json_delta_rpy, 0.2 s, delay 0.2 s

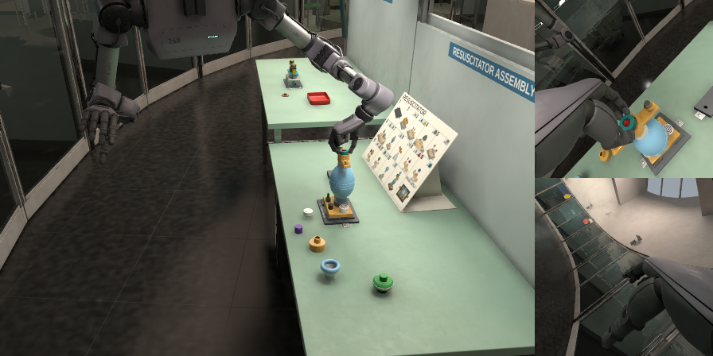R 450 -343 472, 69 -31 -65, 71 12 69, 96, tips 15 -12 123, 26 105 124, 5 106 125, -16 106 122, -40 102 103. L 273 440 252, 0 1 -100, 58 82 0, 27, tips 14 -24 124, 22 -67 126, 5 -66 125, -12 -42 56, -28 -40 51. Base. Camera 1561 -399 916, -82 35 -45, 40 91 -2

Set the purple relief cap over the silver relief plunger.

{"left": {"grip": 0.47, "thumb": {"thumb_x": 1.0, "thumb_y": 1.2, "thumb_z": 0.0}, "index": {"index_x": 0.1, "index_y": -3.7, "index_z": 0.0}, "middle": {"middle_x": 0.0, "middle_y": -3.7, "middle_z": 0.0}, "ring": {"ring_x": 0.0, "ring_y": 2.3, "ring_z": 4.5}, "little": {"little_x": 1.1, "little_y": 1.2, "little_z": 4.3}}}
